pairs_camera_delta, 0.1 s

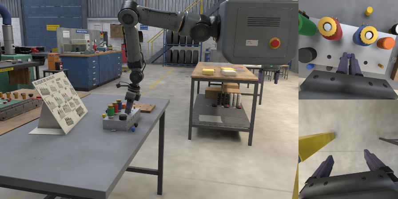R 795 -118 1770, -2 97 23, -100 -3 5, 94. L -122 65 1512, -26 93 28, 22 -22 95, 11. Base. Camera 485, 2 -97 -23

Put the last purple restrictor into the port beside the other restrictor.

R: position x=+0 y=+0 z=+0 | L: position x=+0 y=+1 z=+0 grip=+15 | base forward=+0 left=+0 turn_left=+0.0
